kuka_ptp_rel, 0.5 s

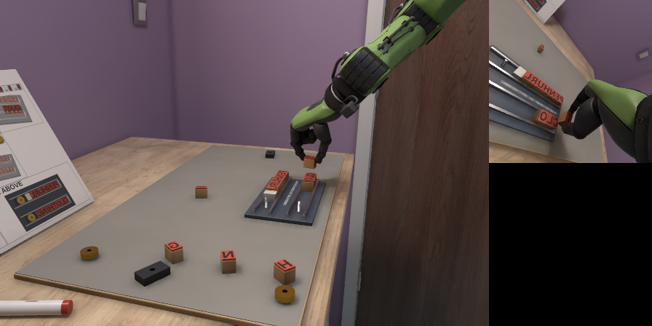R joints -36 51 120 -90 83, 236 -463 81, -26 -18 -95, 49 -87 3, 9, tips 15 30 124, 15 63 125, 6 45 63, -11 43 56. Torso joints 889. Base. Camera 792 182 320, -50 -82 -29, -86 52 0

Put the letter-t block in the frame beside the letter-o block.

PTP_REL {A1 -0.02, A2 0.01, A3 0.05, A4 -0.07, A5 -0.01}
GRIP(0.0)
SET_base({forward -34.8, left -2.5, turn_left 8.35})
